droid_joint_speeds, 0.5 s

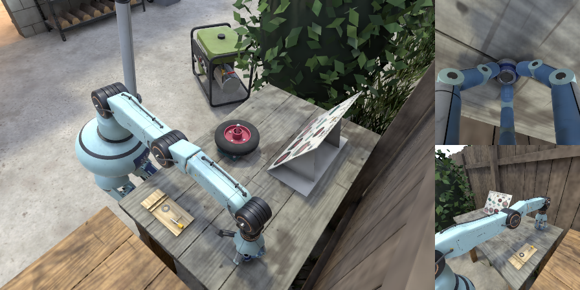R joints 27 74 11 4 85 -95, 624 -321 876, 3 -1 -100, 37 93 0, 27, tips 0 -20 145, 19 10 146, -20 11 146. Torso joints 250. Base. Camera 626 -674 1769, -20 64 -74, 95 32 2

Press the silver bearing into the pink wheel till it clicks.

[-0.01, -0.29, 0.38, 0.00, -0.09, 0.00, 0.92, 0.000, 0.014, -0.005, -0.019, -0.010, -0.009, 0.018, -0.010, -0.010, 0.001, 0.000, 0.000, 0.000]
